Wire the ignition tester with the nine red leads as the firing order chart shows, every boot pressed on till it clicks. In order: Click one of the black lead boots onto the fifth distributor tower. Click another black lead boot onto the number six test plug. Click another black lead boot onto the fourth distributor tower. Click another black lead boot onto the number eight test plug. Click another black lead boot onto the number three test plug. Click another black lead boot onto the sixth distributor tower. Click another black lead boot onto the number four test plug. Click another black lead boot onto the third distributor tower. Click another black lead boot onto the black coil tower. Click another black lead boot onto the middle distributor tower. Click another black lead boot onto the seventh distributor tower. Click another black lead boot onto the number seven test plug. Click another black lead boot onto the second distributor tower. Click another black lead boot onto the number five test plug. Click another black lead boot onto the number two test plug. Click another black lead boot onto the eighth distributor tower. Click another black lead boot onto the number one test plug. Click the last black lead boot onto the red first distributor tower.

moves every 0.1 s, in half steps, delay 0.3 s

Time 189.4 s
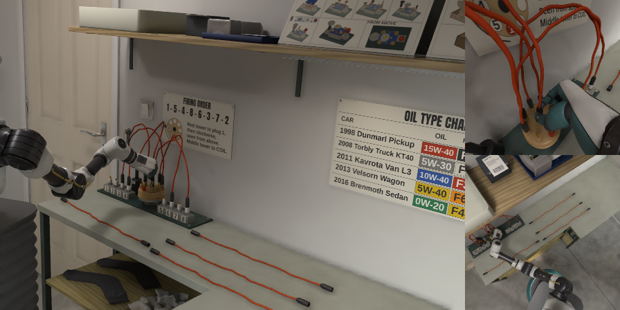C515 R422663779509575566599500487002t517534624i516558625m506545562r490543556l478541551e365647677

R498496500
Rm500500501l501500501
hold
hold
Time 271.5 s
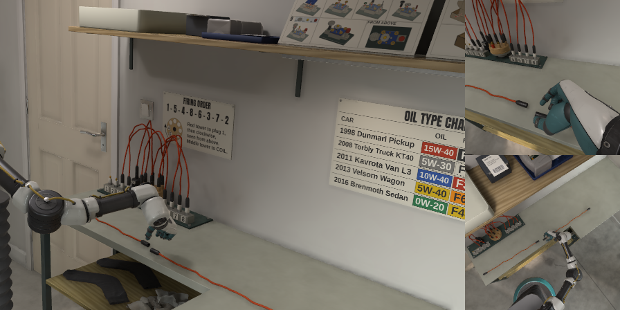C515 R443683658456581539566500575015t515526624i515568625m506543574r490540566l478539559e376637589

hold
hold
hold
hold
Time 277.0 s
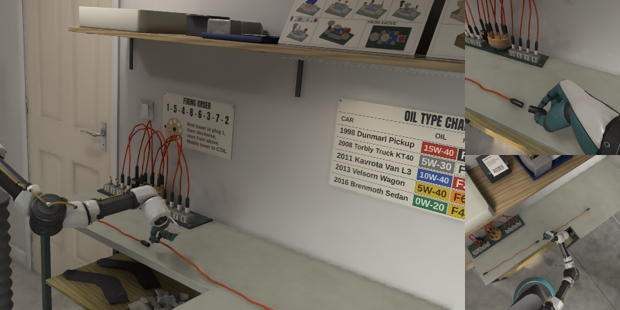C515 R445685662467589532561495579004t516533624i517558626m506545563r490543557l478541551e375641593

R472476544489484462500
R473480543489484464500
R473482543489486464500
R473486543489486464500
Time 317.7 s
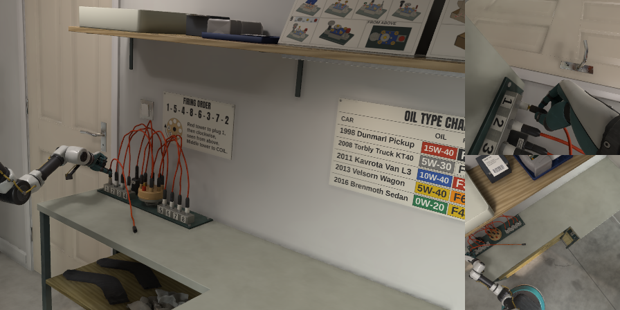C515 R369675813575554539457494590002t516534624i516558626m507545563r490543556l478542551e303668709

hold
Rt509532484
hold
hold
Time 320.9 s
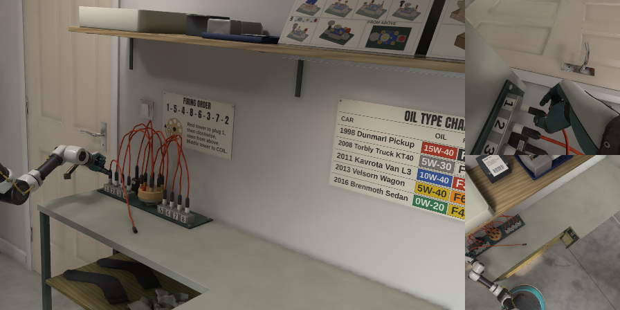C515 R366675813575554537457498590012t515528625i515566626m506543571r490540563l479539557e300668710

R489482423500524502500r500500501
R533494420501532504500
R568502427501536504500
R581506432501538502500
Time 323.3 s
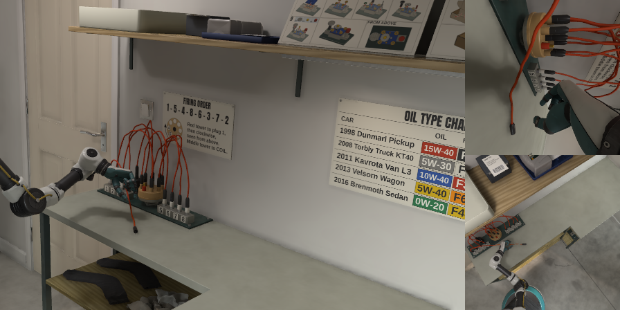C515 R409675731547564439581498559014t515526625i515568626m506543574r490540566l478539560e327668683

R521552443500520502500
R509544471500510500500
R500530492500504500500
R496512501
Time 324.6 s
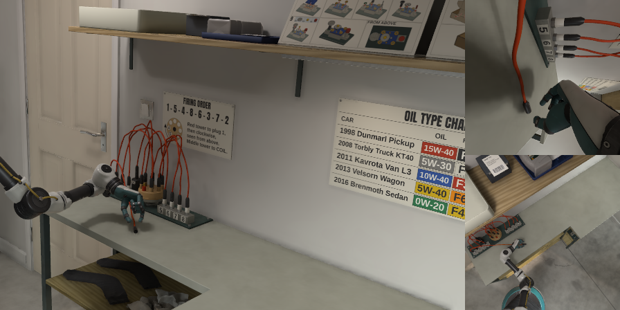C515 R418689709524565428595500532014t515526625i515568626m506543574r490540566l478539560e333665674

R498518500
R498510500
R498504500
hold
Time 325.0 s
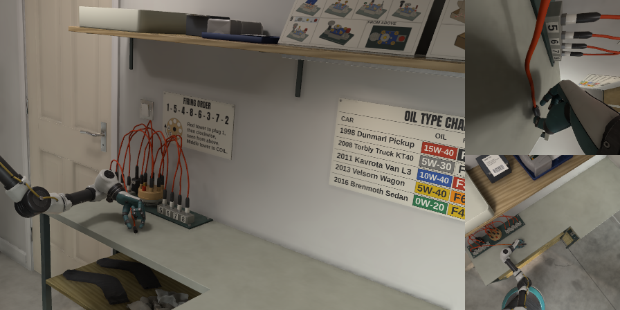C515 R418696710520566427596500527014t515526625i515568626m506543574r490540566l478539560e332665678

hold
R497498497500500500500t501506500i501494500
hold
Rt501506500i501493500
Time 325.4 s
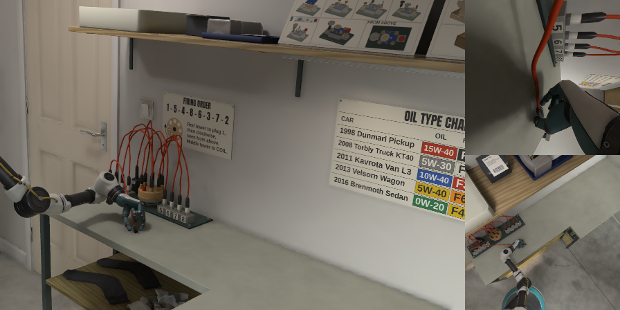C515 R418698710521566427596500527014t514526625i515568626m506543574r490540566l478539560e332665678

Rt501505500i501492500
Rt500505500i501492500
Rt500505500i501491499
Rt500504498i501492497
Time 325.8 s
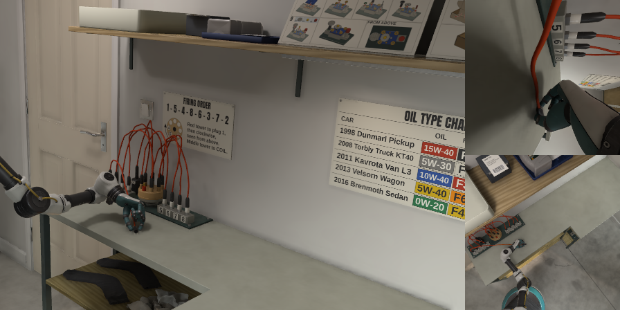C515 R418697710521566427596500527007t515532625i515564626m506544574r490540566l478539560e332665678

Rt501511496i502486495m500500498r500500498l501500498
Rt502517493i503481492m500500497r500500497
Rt502519493i503480492m500500497l501500497
Rt502518494m500500497r500500497
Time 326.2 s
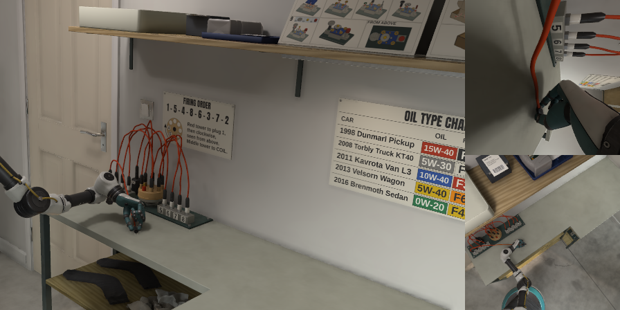C515 R418697710521566427596499527004t515533625i515560626m506544574r490540566l478539560e332665678

R496492499m500500497r500500497l501500497
R498486500t502517494m500500497r500500497
R498480500t502515495i503484494m500500497r500500497l500500498
R499478498t501510497i502489496m500500497r500500497l500500498
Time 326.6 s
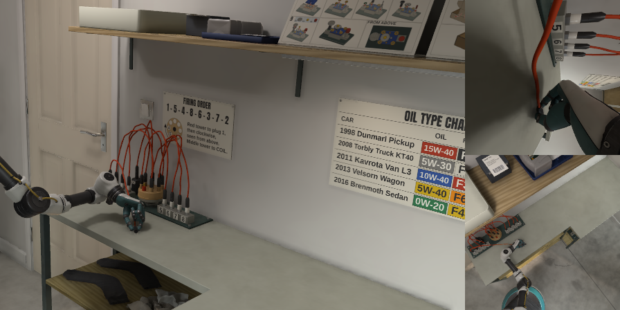C515 R418697710521566427596500527003t515534624i515559626m506544570r490540562l479539557e332665678

Rt501509498i502491498m500500497l500501498
R498490500m500500497r500501498
Rl500501499
Rt500509497m500501498r499501499l500501499
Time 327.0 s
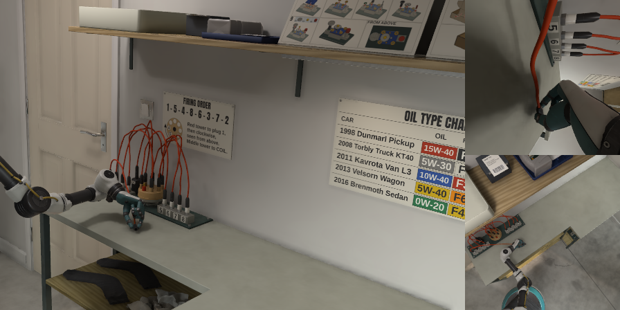C515 R418695710521566427596500527003t515533624i516559626m507544566r490540559l479539553e332665678

hold
R496488499502502499500t501514496i502486495r499502500l500501500
R497476497505502497500t501518494i502481493r500502499l500501500
R498458500513506497500l500501499
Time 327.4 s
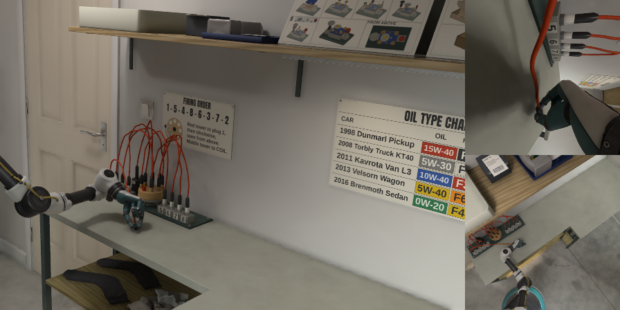C515 R418694710521566427596500527004t515533625i516560627m507545564r490541557l479541552e332665678

R497440503522512495500t502518494i503482493
R493432511531516493500
R489436520533516492500
R487444528535518490500
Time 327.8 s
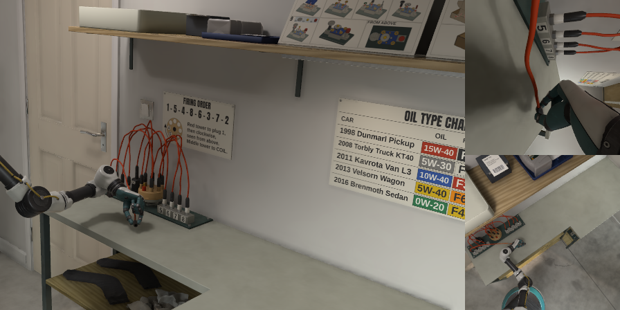C515 R418689710520570431597497525003t515534624i516559626m507545563r490543556l478542551e334664676

R486452531535518490500
R485460533535518492500
R485466533533518492500
R485470535535518492500
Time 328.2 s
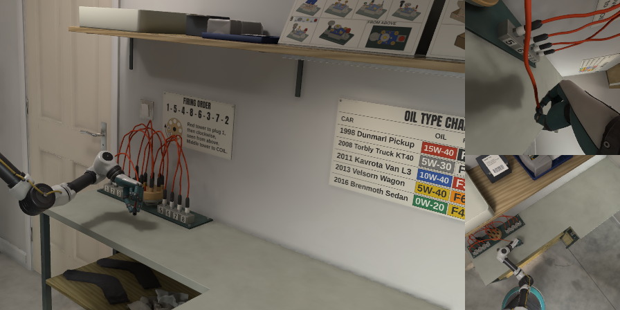C515 R416679715517583447599487511003t516533625i517558626m507545563r490543556l478542551e337661675

R485472535535518490500
R483474533535516492500
R483476533535516492500
R483478533535518490500
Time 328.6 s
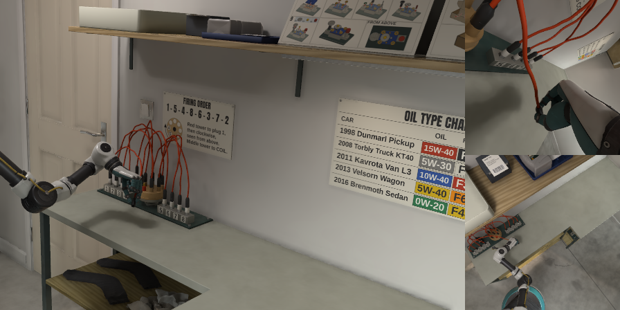C515 R414673723516592465598481495003t516533625i517558626m507545563r490543556l478542551e338660678

R483480533535518490500
R483478533535518492500
R483478533535516492500
R483480535535516492500
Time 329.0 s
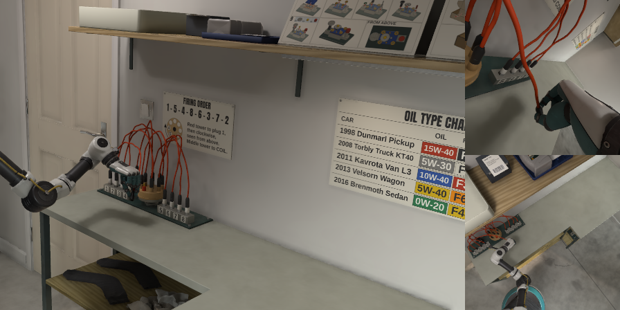C515 R411670730519597486595478479003t516533625i517558626m507545563r490543556l478542551e337661680

R483480535535518490500
R482478537535518490500
R482478537535518490500
R482478539535516492500
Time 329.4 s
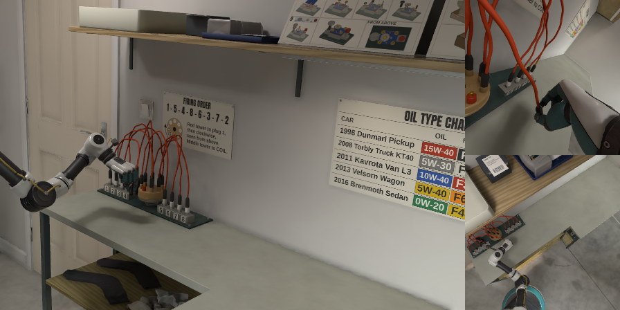C515 R408666738524597507591480463003t516533625i517558626m507545563r490543556l478542551e335662683

R483480541535518492500
R485480544535518490500
R485482550535518490500
R494486554535516492500
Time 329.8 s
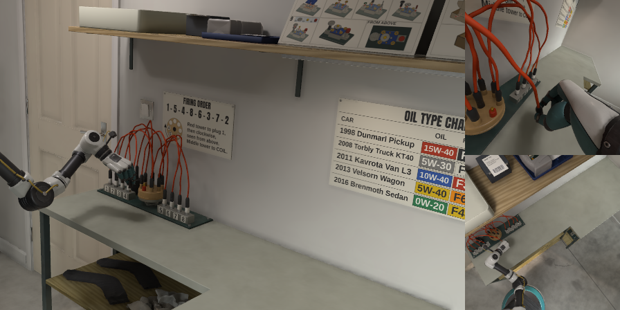C515 R406662746532591527584486448003t516533625i517558626m507545563r490543556l478542551e332663687

R511496561535516492500
R530506561527514492500
R540514560516508496500t503519493
R539514549t503522491i503479491
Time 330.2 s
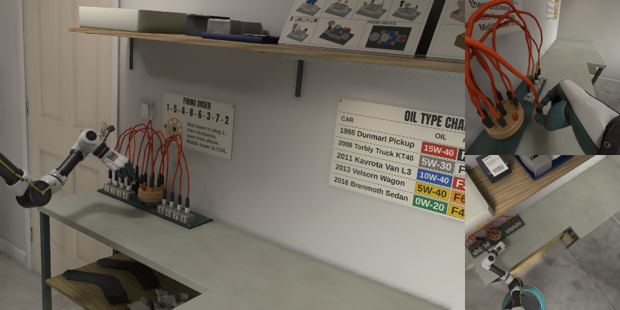C515 R405659757541580543577496436003t516533625i517558626m507545563r490543556l478542551e327664695

R530510535t503526489i503476489
R520504520t503528488i502472486
R510500511t506530486i501468483
R505498505t507523491i501474488m500500499r500501499
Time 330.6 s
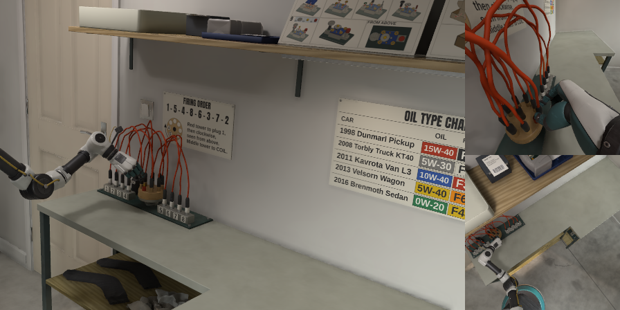C515 R413663769545575549573500432002t516535624i521559626m507545563r490543556l478542551e326660704

Rt508516495i501482493l500500499
Rt507517494
Rt504518494i503483494
Rt500518494
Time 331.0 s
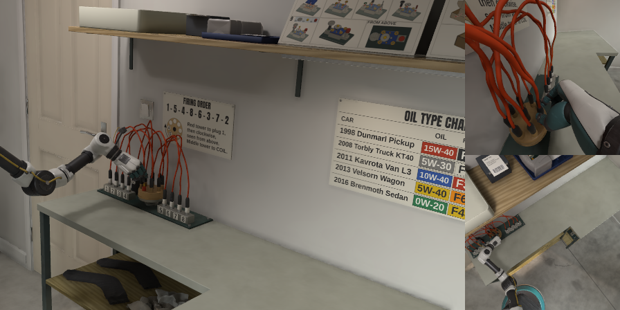C515 R415664771545575549573500432002t514535624i516559626m507545563r490543556l478542551e327657707

hold
hold
R496500499495500495500
R494504500488500491500
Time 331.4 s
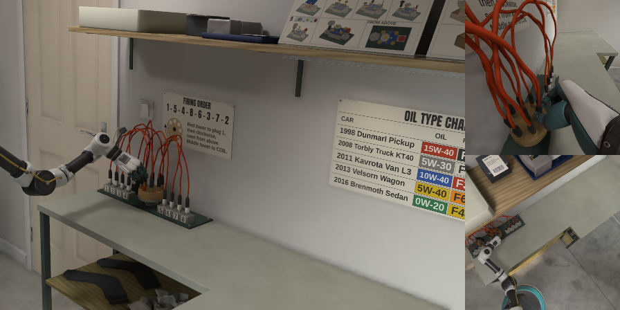C515 R415664771545575549573500432003t519534624i516559626m507545562r490544555l478542550e327657707

R493508502481500487500t498517494i502482493l501500501
R493508504479500486500
R493512502484500490500
R494514500491500494500
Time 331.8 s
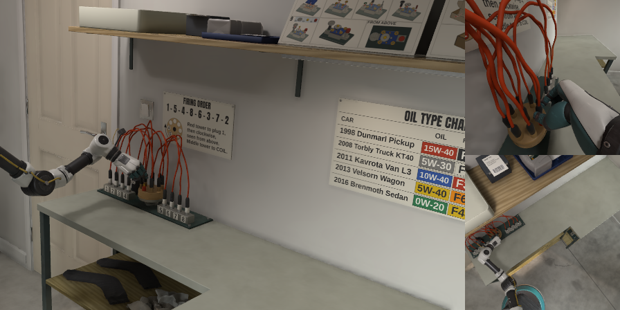C515 R415665771548576545573494432003t519534624i516559626m507545562r490544555l478542550e326658708

R496512499495500495500
R496512499497500495500t499519493i504480492
Rt499523491i505476490
Rt499526489i505473488
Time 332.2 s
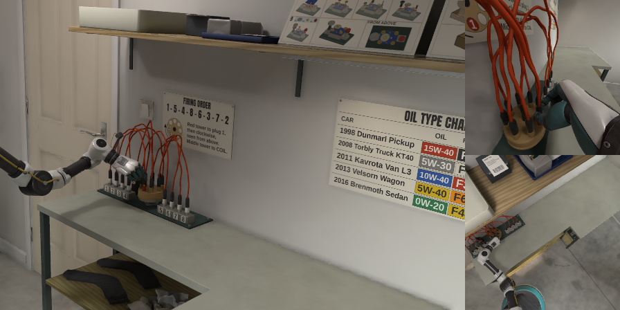C515 R415667772553576537572483433003t518534624i516559626m507545562r490544556l478542551e324658709

Rt500529487i506470486
Rt500532485i507467483
Rt500535482i507464480
R496508499496502499500
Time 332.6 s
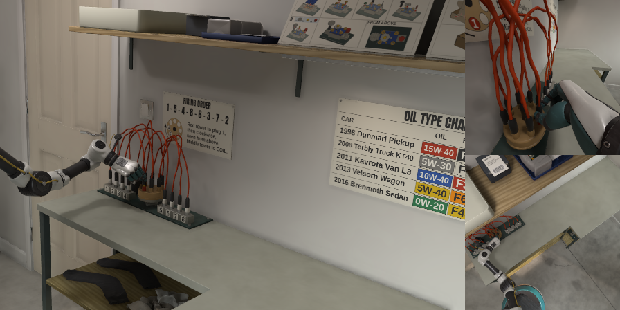C515 R414668772554575537572481433002t518535624i516559626m507545562r490544556l478542551e323659709

R496512501495502497500
R496520501493500494500
R496526501493500494500
R496530501493500496500
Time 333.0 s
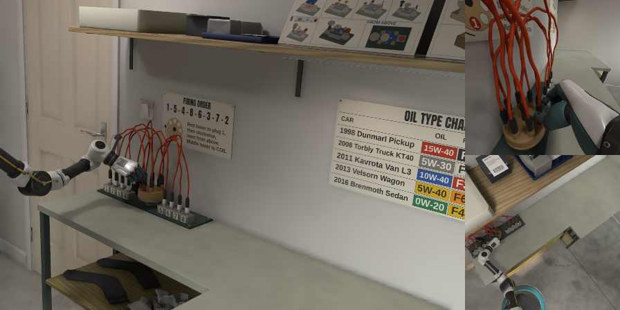C515 R414668772555575536571479433001t518536624i516559626m507545562r490544556l478542551e323658710

R496532501494500499500t498533483i507463479
R498530500
R498530500t500531484
R498528500
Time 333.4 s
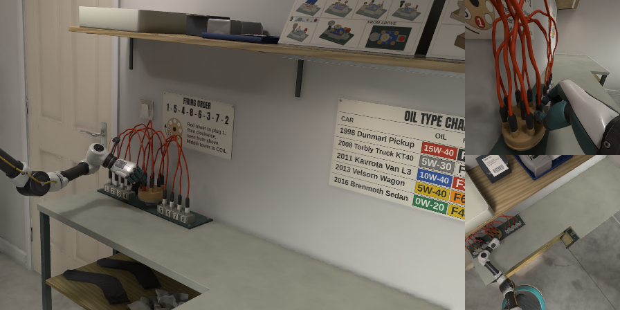C515 R414670772559573533570473434000t519537623i516560626m507545562r490544556l478542551e322659710

hold
hold
R498516500500500506500
R498506500502500509500
R498496500503500511500
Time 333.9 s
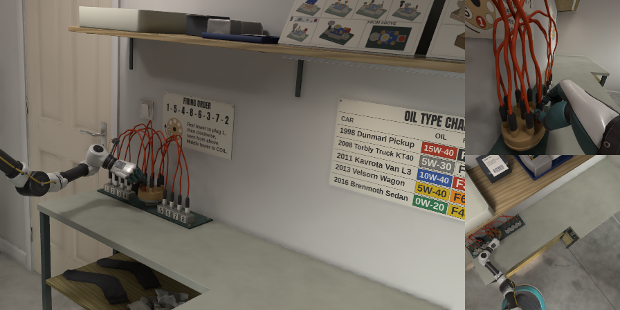C515 R414670772560573533570472434000t521539622i516562627m507545562r490544556l478542551e321659710

R498488500504500509500
R496488499505500505500
hold
Rt501528486i507464482
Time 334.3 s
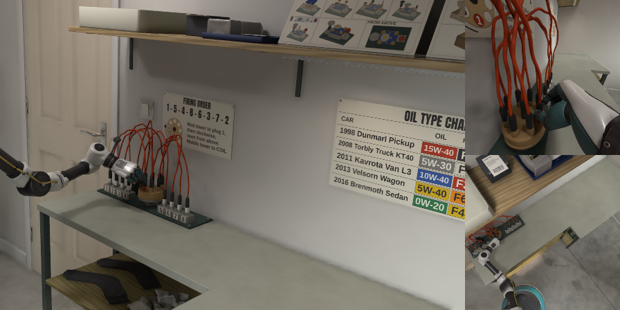C515 R414670772557575534571476434000t520538623i515561626m507545562r490544556l478542551e322659710

Rt502532484i508461480
hold
R496494499
R498498500i508461479
R499500498500500500500t501517493i504479492
Rt500499500i500499500
Rt500498500i500502500
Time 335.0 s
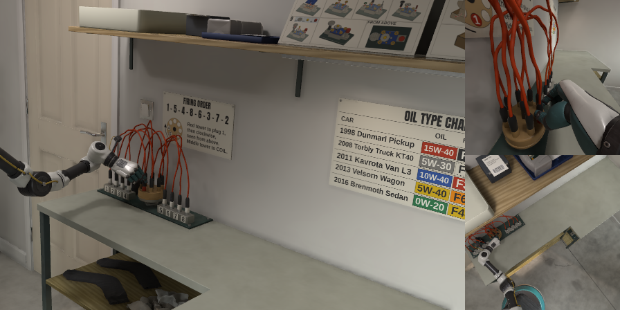C515 R414669772555575535572478434000t519538623i515561627m507545562r490544556l478542551e322659710

R498498500t499496500i499504500
Rt498492500i499507499m500500502r500499502l500499501
Rt496491500i499505498m500499507r500497504l501497503
Rt497495501i500501499m500499505r500496505l500499504
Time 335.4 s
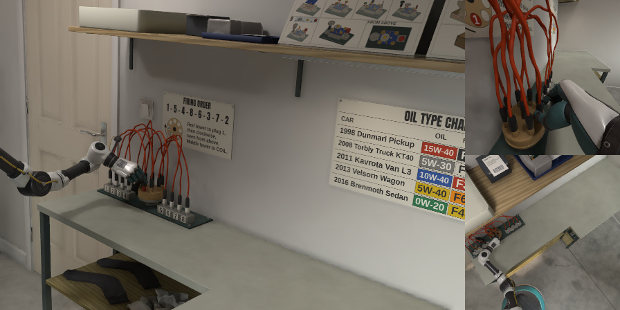C515 R414670772555575535572478434003t519536624i515563627m507545562r490544556l478542551e322659710

Rm500499507r500500505l500499503
Rt499499501i500498500m500500505r500500503l500501504
R493494496i500498500m499500505r500500502l501499504
R487490493r500500502l501499504
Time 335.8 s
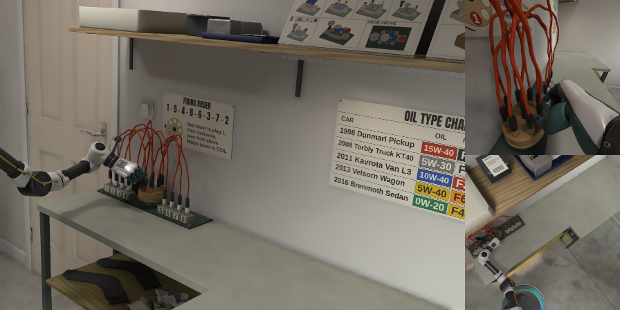C515 R414670772555576535572478434013t516528624i515569625m507544567r490541559l479540554e322659710

R480484489m500500502r500500502
R471476482r500500502
R459468473m500500501r500500502
R446464459t500489500i500511500
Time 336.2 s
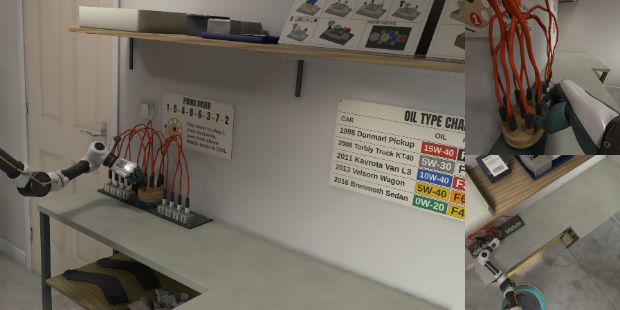C515 R414669771555576535572478434013t515527625i515567626m506543573r490541563l479539558e322659709

R436466444t500487500i500513500r500500501
R431472431
R431482422
R432490421
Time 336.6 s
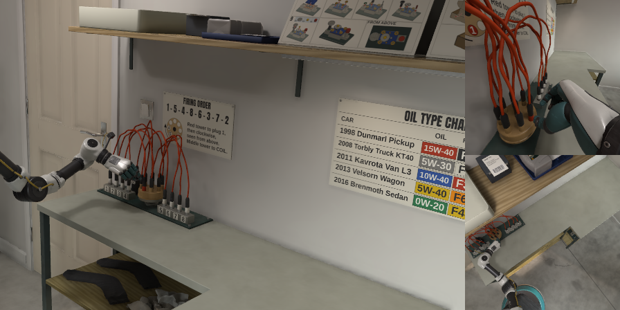C515 R406664766555575535572478434016t515525625i515569626m506543574r490541566l479539560e319664705

R435496423
R444498436
R459498452
R476496473
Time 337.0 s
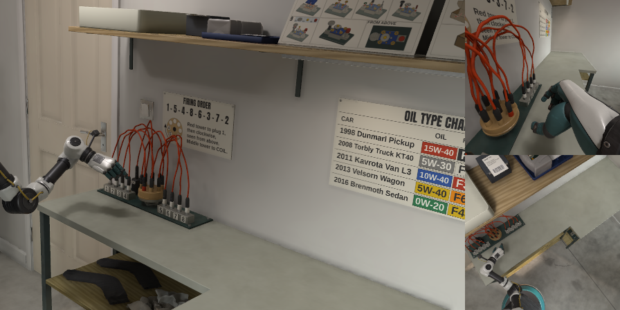C515 R393661752555575536572478434032t515514625i515579626m506543574r490541566l479539560e314672693

R488496489
hold
hold
hold
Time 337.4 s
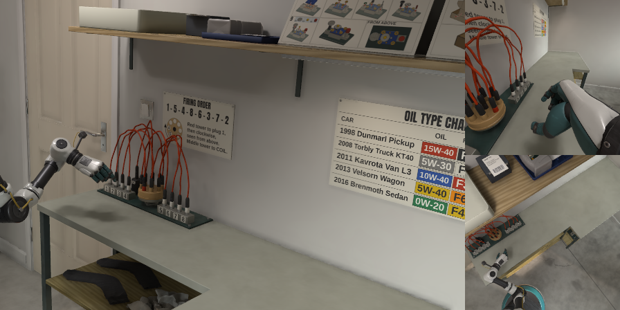C515 R385661742555575536572479434032t515514625i515579626m506543574r490541566l479539560e310676684

hold
hold
hold
hold
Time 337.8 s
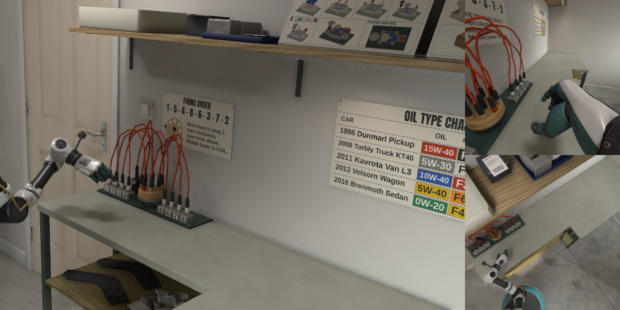C515 R385661742555575535572478434032t515514625i515579626m506543574r490541566l479539560e310676683

hold
hold
hold
hold
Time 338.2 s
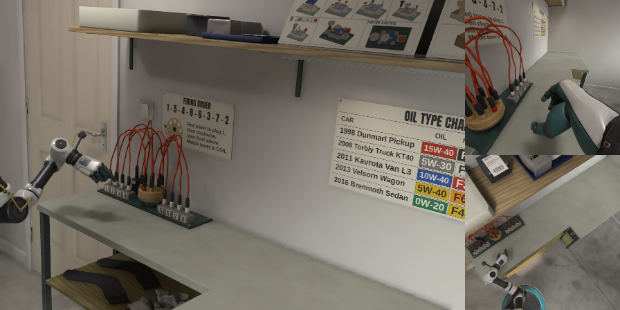C515 R385661742555576535572478434032t515514625i515579626m506543574r490541566l479539560e310676684

done
